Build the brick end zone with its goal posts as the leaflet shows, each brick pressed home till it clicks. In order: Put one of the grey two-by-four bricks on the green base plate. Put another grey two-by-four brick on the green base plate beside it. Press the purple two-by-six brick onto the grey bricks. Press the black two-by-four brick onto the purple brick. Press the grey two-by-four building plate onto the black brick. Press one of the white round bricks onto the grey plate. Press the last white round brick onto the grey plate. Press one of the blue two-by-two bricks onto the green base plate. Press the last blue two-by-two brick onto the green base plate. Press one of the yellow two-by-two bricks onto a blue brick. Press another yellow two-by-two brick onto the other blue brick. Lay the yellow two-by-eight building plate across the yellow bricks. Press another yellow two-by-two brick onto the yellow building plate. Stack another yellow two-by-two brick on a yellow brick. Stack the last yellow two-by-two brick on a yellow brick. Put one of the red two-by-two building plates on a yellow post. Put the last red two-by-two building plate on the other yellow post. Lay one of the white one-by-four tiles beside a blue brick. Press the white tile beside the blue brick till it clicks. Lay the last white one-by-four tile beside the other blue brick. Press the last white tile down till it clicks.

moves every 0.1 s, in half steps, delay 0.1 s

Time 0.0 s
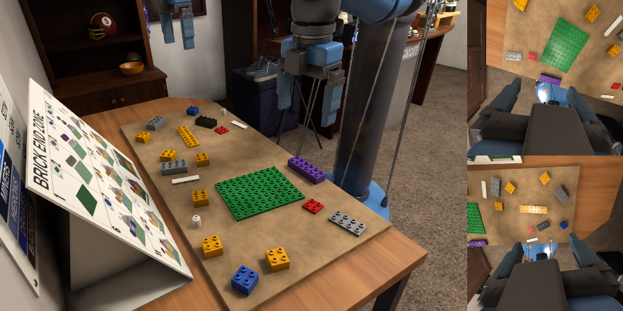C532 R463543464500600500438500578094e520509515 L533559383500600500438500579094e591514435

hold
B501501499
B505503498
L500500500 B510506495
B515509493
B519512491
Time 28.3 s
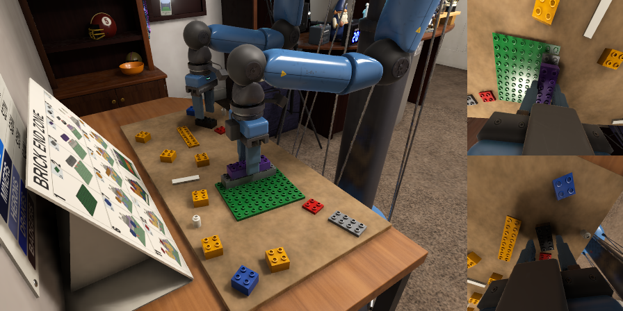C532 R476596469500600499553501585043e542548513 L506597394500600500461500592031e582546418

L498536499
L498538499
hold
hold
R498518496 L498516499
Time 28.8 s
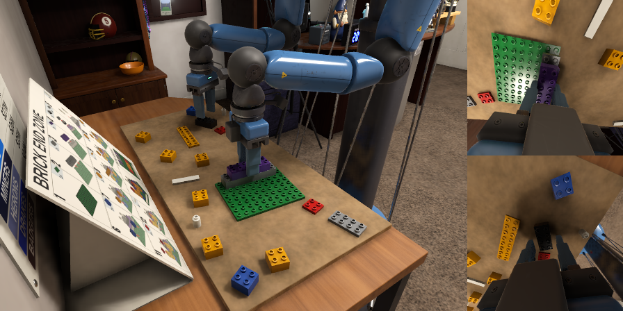C532 R476596469499600499553501585043e542548513 L506598394500600500461500592031e582546417

R498532496 L498504499
R497530498 L498500499
R500522500
R502516501
R502510501
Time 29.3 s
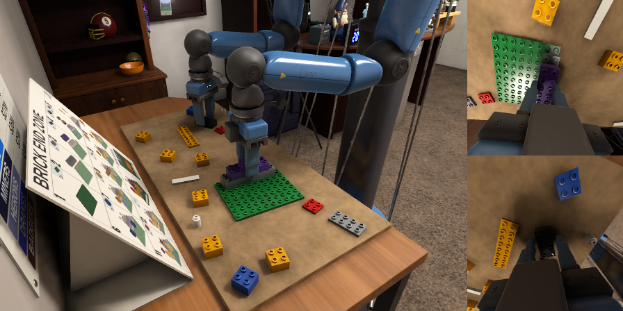C532 R476603469500600499553500585043e542548513 L506598394500600500461500592031e582546418

R500504500
hold
hold
R500500500502500501460 L502500501500500500513
R500500500502500501460
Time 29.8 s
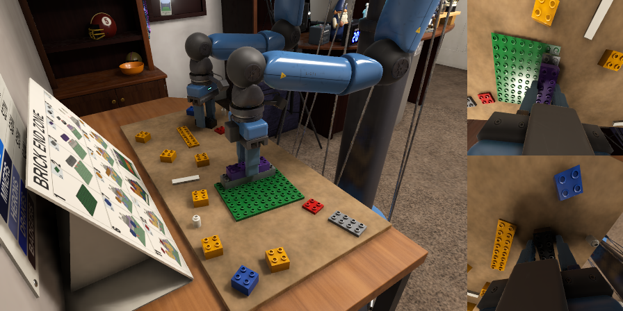C532 R476604469500600500553500585043e542548513 L506598394500600500461500592031e582546418

R500500500500500500460
R500500500500502500460 L500500500
hold
hold
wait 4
R505478493500494500500 L500478500
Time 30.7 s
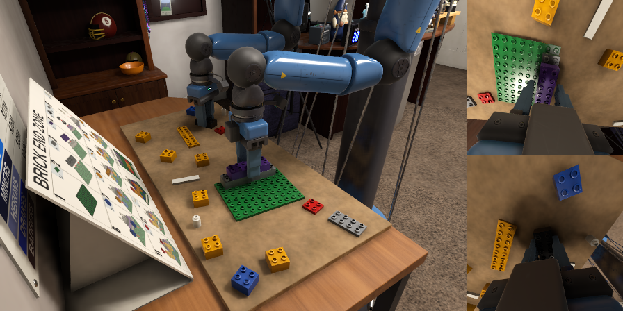C532 R476604469500600500554500584030e542548513 L506598394500600500461500592044e582546418

R508458481500488500500 L502458497500502500500
R517450458500478500500 L511452491500514500500
R529454435500470500500 L521456483500526500500
R534462416500468500500 L534468472500530500500
R538470407500466497500 L541482465501532498500
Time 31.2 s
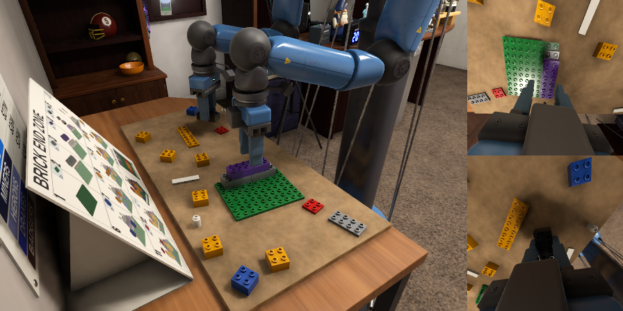C532 R480594460499600500540500592030e540548511 L508588392500600500470500596044e583546417

R540478404500464497500 L545492463501534498500
R540484404498466499500 L546498462500534500500
R540488404498466499500 L546504462500534500500
R540488404500464500500 L546506462498534499500
R540490404500464500500 L546508462498534499500
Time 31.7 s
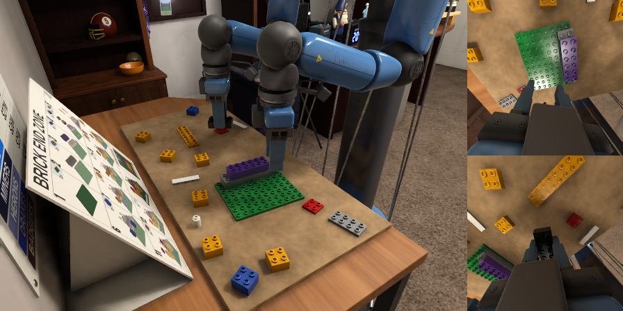C532 R491589434500600500508500600030e535546498 L521586382500600500502500600044e589547417

R540492404498466499500 L545510463500534500500
R540494404498466499500 L545512463500536500500
R539496405498466499500 L545512463500536500500
R536498413497468500500 L545512463498534499500
R530498428499474502500 L545512463498534499500
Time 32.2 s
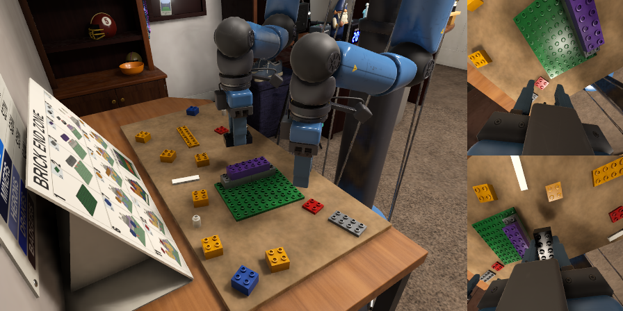C532 R502587407500600500474500597030e532539480 L533589372500600501535500594044e595548419

R521502449500484500500 L545512463500534500500
R513506468498492499500 L545514463500534500500
R508512486498496499500 L541516465498532499500
R502514497 L538516470498528499500
R499510502 L532514476500524500500
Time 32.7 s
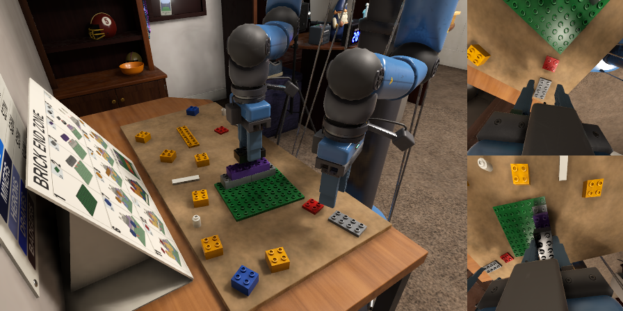C532 R507588394500600500461500592030e532534470 L545593361500600500562500578044e598548420

R499506502 L524510480500518500500
L515510486498510499500
L510510492
hold
L501500498500500500500
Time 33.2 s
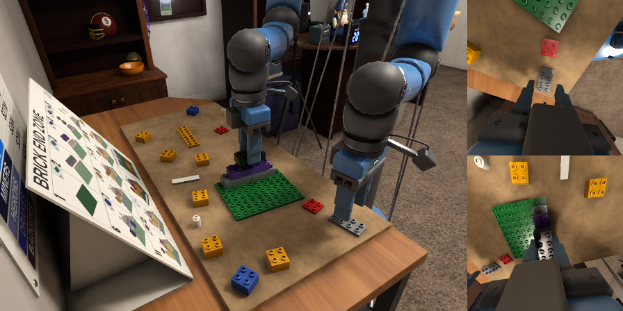C532 R507590394500600500461500592030e532534471 L551596357500600500573500569044e599548420

hold
hold
R498506499
R494514498
R494510498
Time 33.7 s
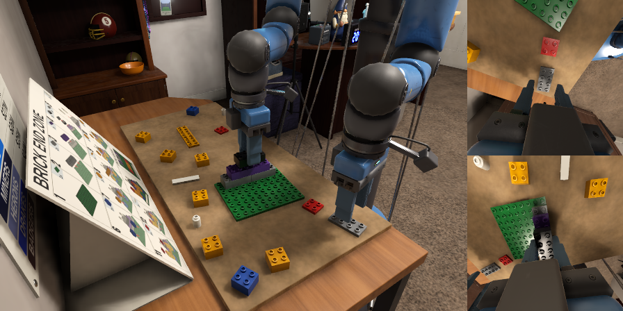C532 R507591394500600500461500592030e532534470 L552596356500600500573500569044e599548420

R497504498
R498502499
R498504499
R498520499
R498534499
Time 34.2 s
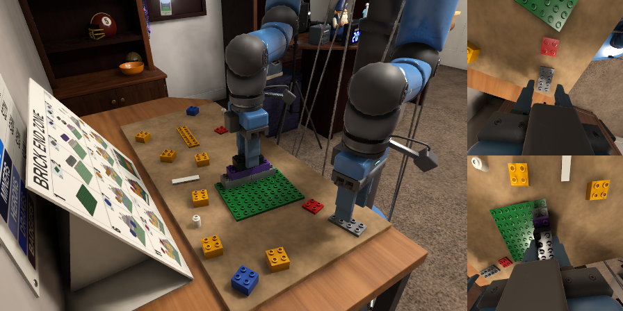C532 R506592394500600500461500592030e532534470 L552596356500600500573500569044e599548420

R497532500
R497530500
hold
hold
R497514500 L497520498
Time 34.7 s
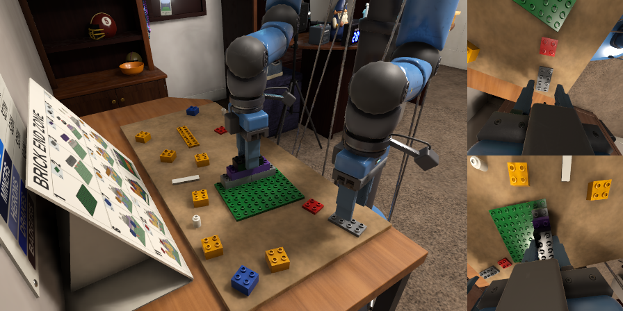C532 R506593394500600500461500592030e531533469 L552596357500600500573500569044e599548420

R497502500 L497536498
R498500499 L498536499
R500498500 L500526500
L502518501
L502510501
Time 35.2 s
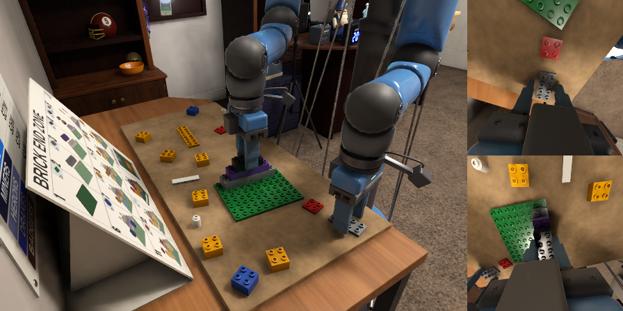C532 R506593394500600500461500592030e532534470 L551604356500600500573500569044e599549420

L502506501
hold
L500500500
R500500500500500500513 L500498500500500500460
L500498500500500500460
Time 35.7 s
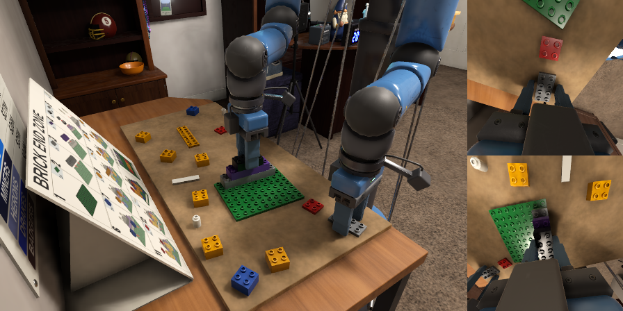C532 R506593394500600500461500592030e532534470 L552605356500600500573500569044e599548420

L500500500500500500460
L500500500500500500466
hold
hold
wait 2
R500476500 L498484503499494502500
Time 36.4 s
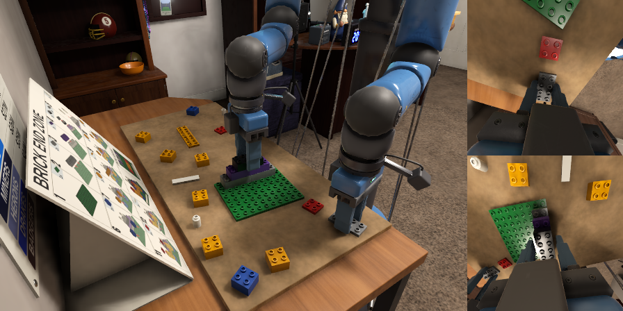C532 R506593394500600500461500592043e532534470 L552605356500600500573500569031e599548420

R499454504500500500484 L494468505499488502500
R494448530 L486460512500480500500
R489456561500502500500 L478458521501472498500
R485472585500504500500 L468460529500468500500
R483490601500504500500 L460464533500466500500
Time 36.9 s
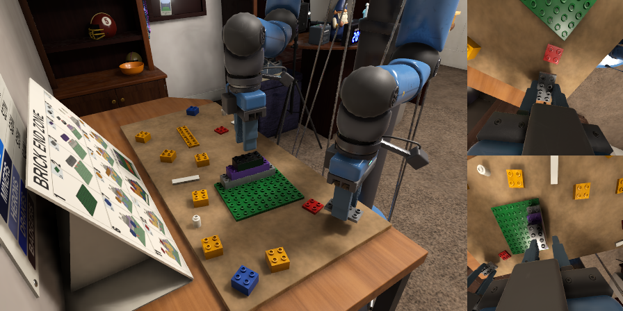C532 R505584398500600500461500592029e532537475 L549598358500600500564500577031e599548420

R481502608501504498500 L456472538500466500500
R481508608503504500500 L456476538502466501500
R482510607502506501500 L455480537502466501500
R483512608 L454482538502466501500
R483512608500504500500 L455484540500464500500
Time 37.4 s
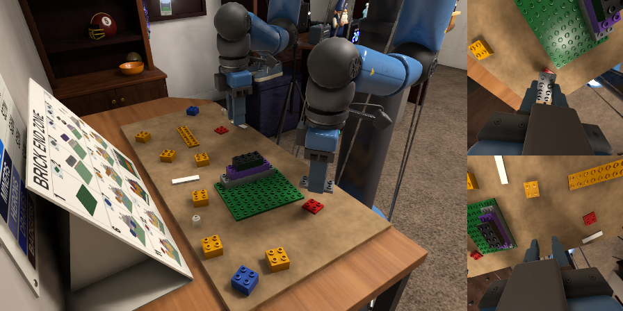C532 R500582426500600500465500594027e536546497 L538590368500600499536500593031e597548419

R482514607502504501500 L454486538500464500500
R482516607503504500500 L453488540502466501500
R482516607501504498500 L454488541502466501500
R481518604500504500500 L454488538500464500500
R482520602502506501500 L454490538500464500500
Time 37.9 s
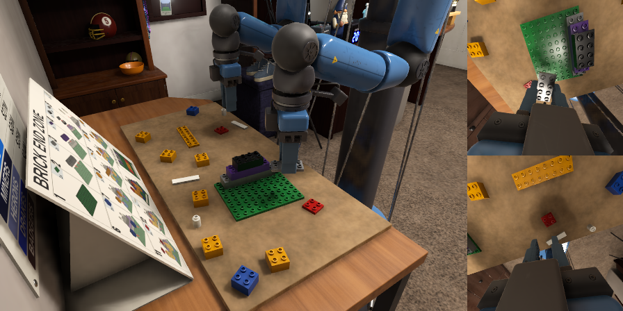C532 R495586458501600499469501595027e546549516 L524586380500600500500500600031e591548418

R484524596 L453492540502466501500
R484526586502504501500 L453492540502466501500
R488526570 L459494535500470500500
R490526549502502501500 L467496530500474500500
R494524530 L474500523500482500500
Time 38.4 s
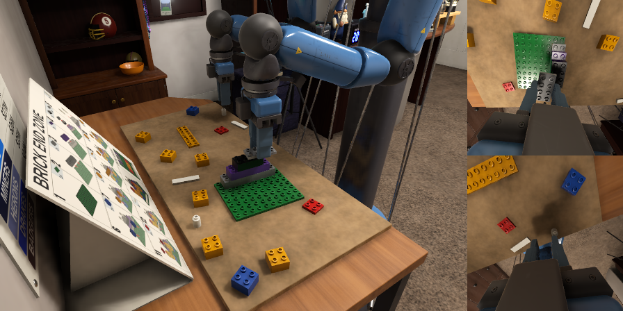C532 R491593483500600499472501596027e558548523 L511583391500600500469500595031e583546417

R498518513 L481506516500492500500
L490510508
R500502500 L496512502
L500510500500500503500
L500506500
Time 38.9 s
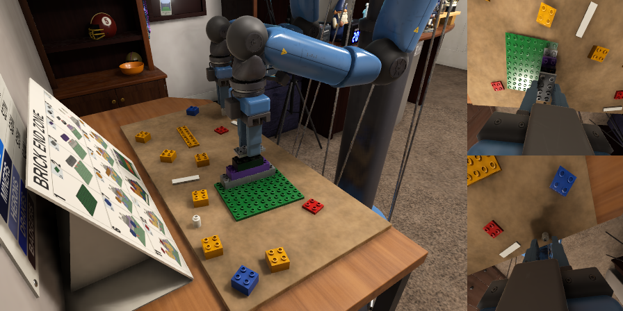C532 R490597487500600500473500596027e560547523 L507585394501600500461501592031e581546417

L500502500
hold
hold
L497508498
L494514498
L494510498
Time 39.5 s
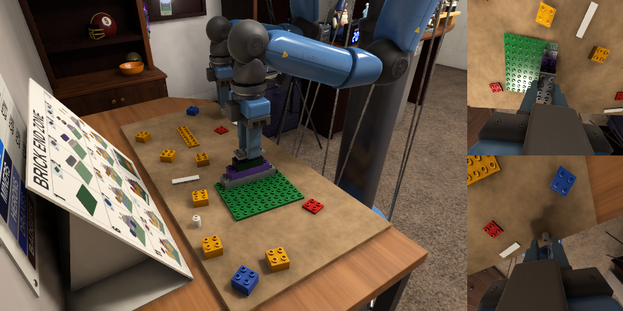C532 R490597487500600500473500596027e560547523 L507586394500600500461500592031e581546417

L497504498
L497502498
L497506498
L497520498500498500500
L498534499
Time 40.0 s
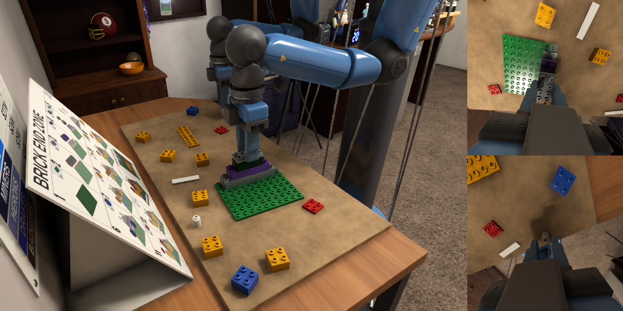C532 R490596487500600500473500596027e560547523 L506588394500600500461500592031e580546417

L498534499
hold
L498532499501500498500
hold
R495502497 L498528499
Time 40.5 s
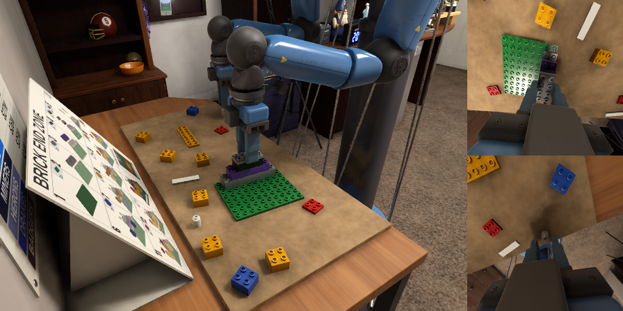C532 R490596487500600500473500596027e560547523 L506589394499600499460500592031e580546417

R494516498 L498516499
R494530498 L498502499
R497530498 L498498499
R498522499
R502514501
